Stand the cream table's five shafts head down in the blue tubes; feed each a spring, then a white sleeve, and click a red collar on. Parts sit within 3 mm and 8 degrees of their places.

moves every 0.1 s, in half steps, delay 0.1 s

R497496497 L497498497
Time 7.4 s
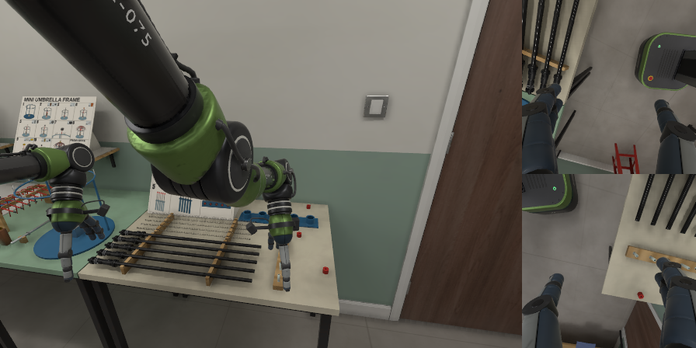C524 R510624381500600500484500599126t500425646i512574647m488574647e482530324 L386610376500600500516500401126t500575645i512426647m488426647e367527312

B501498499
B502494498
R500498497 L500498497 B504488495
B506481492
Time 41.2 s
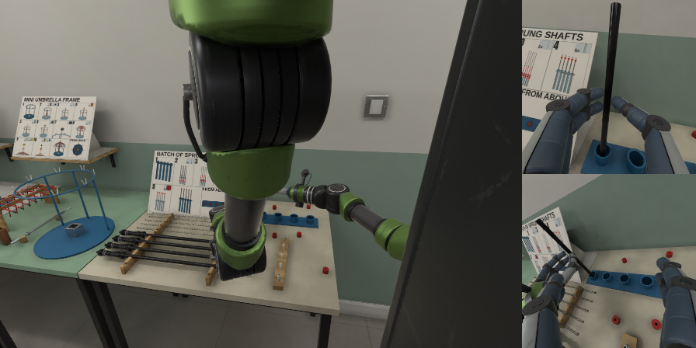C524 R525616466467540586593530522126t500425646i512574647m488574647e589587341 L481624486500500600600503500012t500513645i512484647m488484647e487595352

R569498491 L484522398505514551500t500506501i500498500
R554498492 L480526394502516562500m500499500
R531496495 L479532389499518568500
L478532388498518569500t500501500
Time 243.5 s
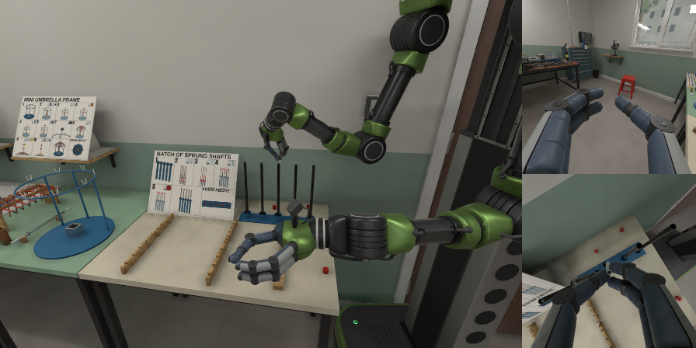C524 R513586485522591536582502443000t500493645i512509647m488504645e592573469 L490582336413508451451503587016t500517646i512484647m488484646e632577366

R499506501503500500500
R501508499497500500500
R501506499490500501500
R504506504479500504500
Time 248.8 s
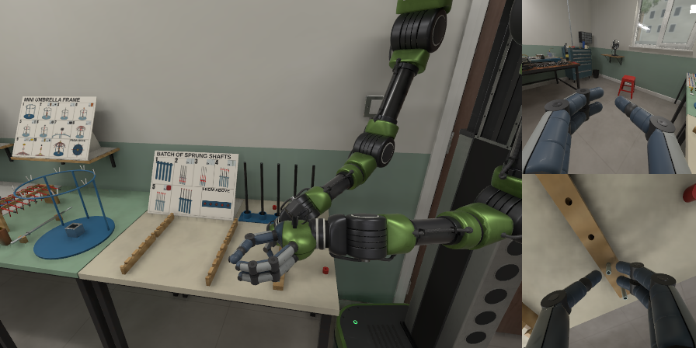C524 R512652410500600500582500443020t500481645i512518647m488517646e591569450 L490582335413508451451503587016t500517646i512484647m488484646e632577366

hold
Rt500501500i500499500
Rt500505500i500495500m500496500
hold
Rt500505500i500495500
Rt500505500i500495500m500496500
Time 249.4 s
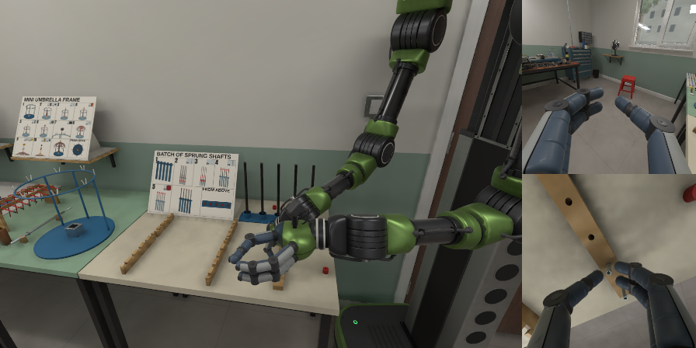C524 R512652410500600500582500443012t500485646i512514647m488515646e591569450 L490582335413508451451503587016t500517646i512484647m488484646e632577366

Rt500505500i500495500m500496500
R501498501t500505500i500495500m500496500
R501490501t500505500i500495500m500496500
R501480501t500501500i500499500m500496500
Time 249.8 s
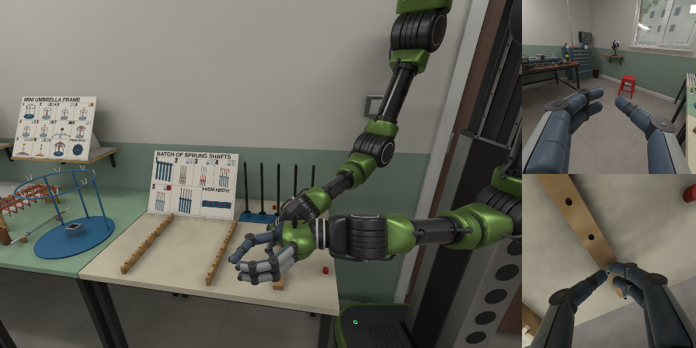C524 R512652410500600500582500443003t500490646i512510647m488510646e591569450 L490582335413508451451503587016t500517646i512484647m488484646e632577366

R503464506m500496500
R505446514i500500499m500496500
R511426534t500503499i500497499m500500499
R516408554t500507498i500494498m500499499
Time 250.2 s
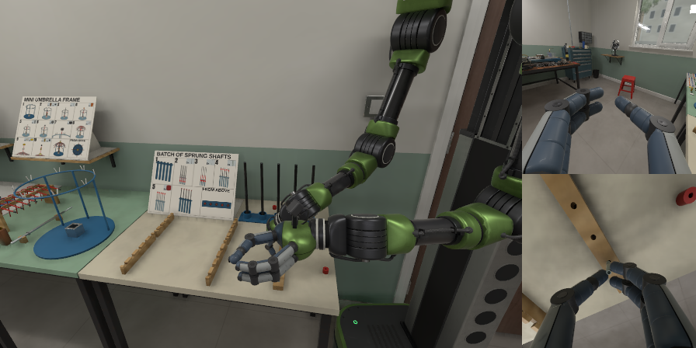C524 R512646411500600500582500443001t500490646i512510647m488506646e594571453 L490582335413508451451503587016t500517646i512484647m488484646e632577366

R523396572t500508497i500493498m500498499
R524390582503500497500i500493497
R527388588506500494500i500492497m500498499
R528390590510500493500i500491497
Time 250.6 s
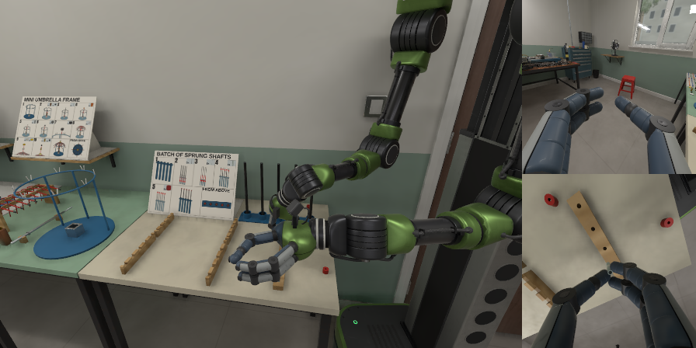C524 R515629422500600500582500443000t500494645i512510647m488505645e602575461 L490582335413508451451503587016t500517646i512484647m488484646e632577366

R530392591514500489500
R530394594519500488500
R530394594521500485500
R531396595523500483500
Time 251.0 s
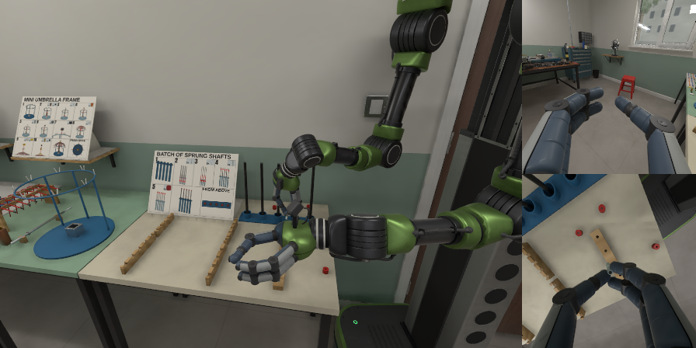C524 R520611437505600508582500443000t500494645i512510647m488505645e604575464 L490582335413508451451503587016t500517646i512484647m488484646e632577366

R531398595524502482500
R530400597524502482500
R530408597523500483500
R530418597520500486500
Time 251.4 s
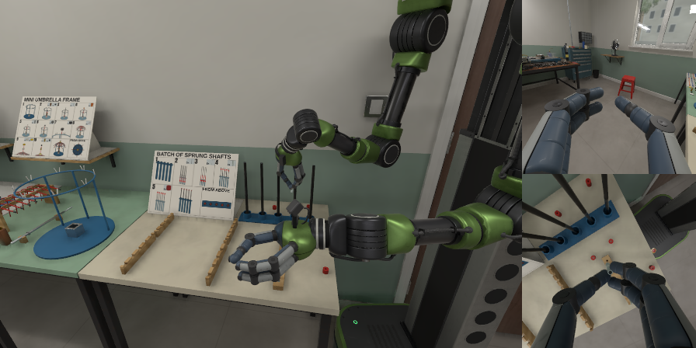C524 R525595453515597520582500443000t500494645i512510648m488505645e603575465 L490582335413508451451503587016t500517646i512484647m488484646e632577366

R528436598517500489500
R528454598514500492500
R526474592510500493500
R521488582507500496500
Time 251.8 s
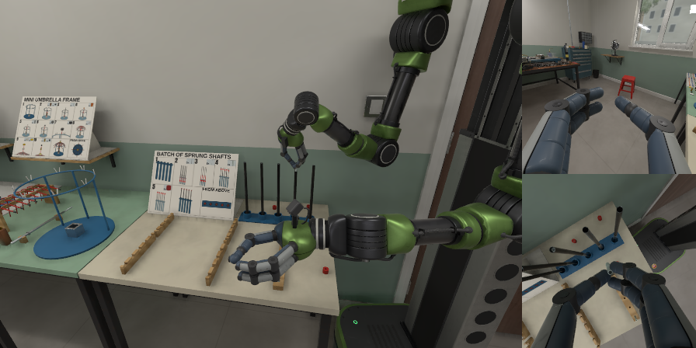C524 R529585469520594528582500443000t500494645i512510648m488505645e604576468 L490582335413508451451503587016t500517646i512484647m488484646e632577366

R517498564
R512502544
hold
R505500511
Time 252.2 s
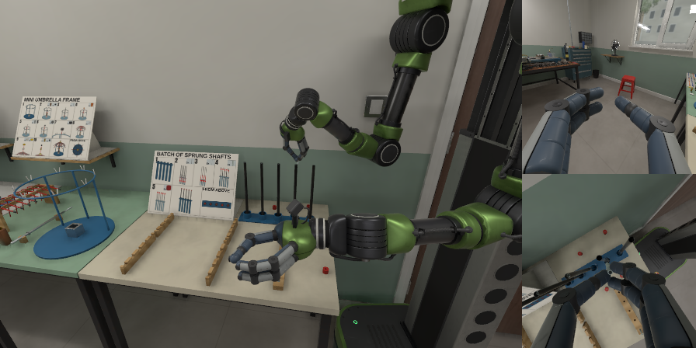C524 R532584479521593530582500443000t500494645i512510648m488505645e607576470 L490582336413508451451503587016t500517646i512484647m488484646e632577366

hold
hold
Rt500504498i500491496
hold
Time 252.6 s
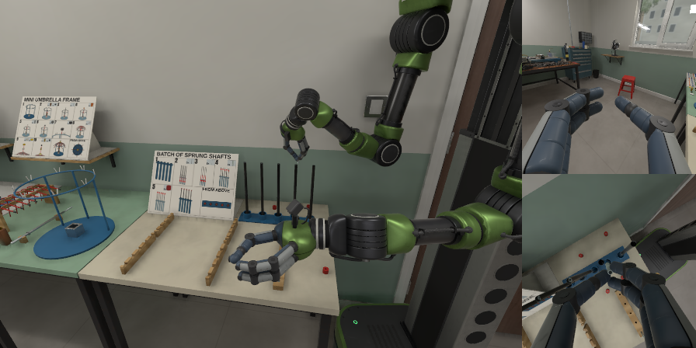C524 R532584480522593531582500443000t500494645i512510647m488505645e607576470 L490582336413508451451503587016t500517646i512484647m488484646e632577366

hold
R501500501
R500502503503500500500
R498502507504500499500
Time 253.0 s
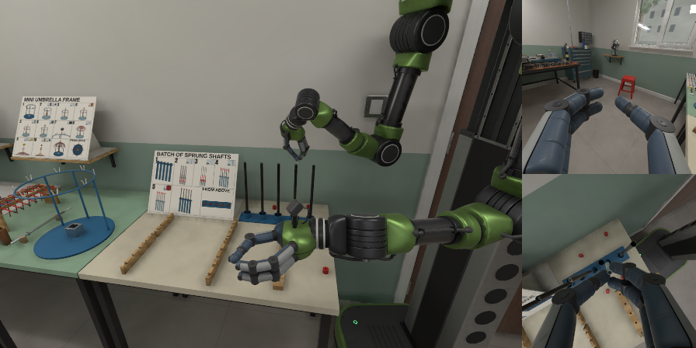C524 R532585480522593531582500443000t500493645i512509647m488505645e607576470 L490582336413508451451503587016t500517646i512484647m488484646e632577366

R497504508504500499500
R494504511506500500500
R494504511506500500500
R496504510507500499500
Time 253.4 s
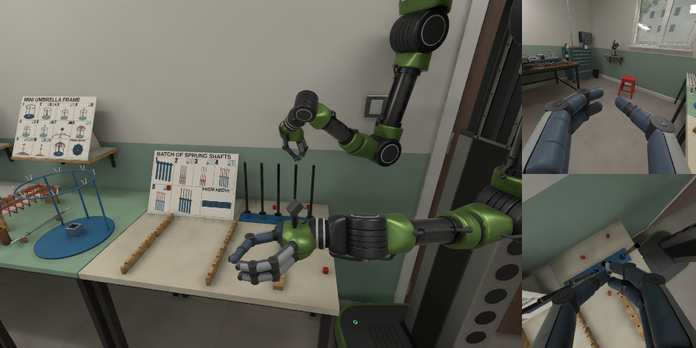C524 R531585482522591534582501443000t500493645i512509647m488505645e607576470 L490582336413508451451503587016t500517646i512484647m488484646e632577366

R497506508
R499506504
R500508500503500500500
R501506499497500503500
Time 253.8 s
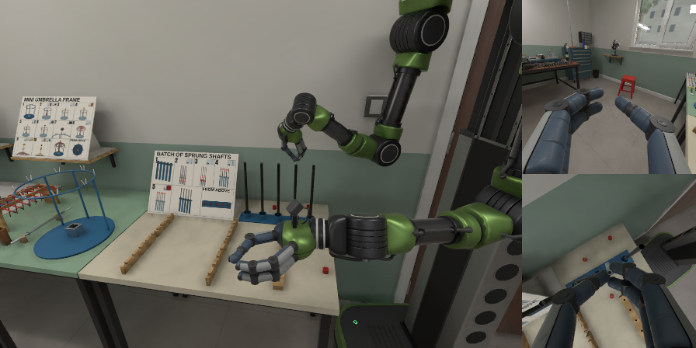C524 R530586482523590536582502443000t500493645i512509647m488505645e606576470 L490582336413508451451503587016t500517646i512484647m488484646e632577366

R501506501489500503500
R503504506477500505500
R503502511469500505500
R504502516462500507500
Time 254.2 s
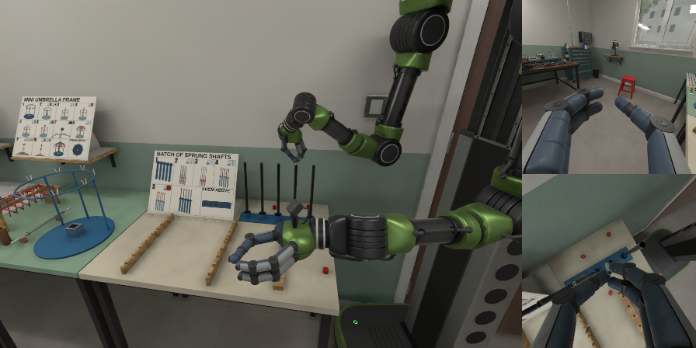C524 R530588483521594527582498443000t500493645i512509647m488505645e607576471 L490582335413508451451503587016t500517646i512484647m488484646e632577366

R505502517460500508500
R505504514465500507500
R505506511472500505500
R504510507482500504500
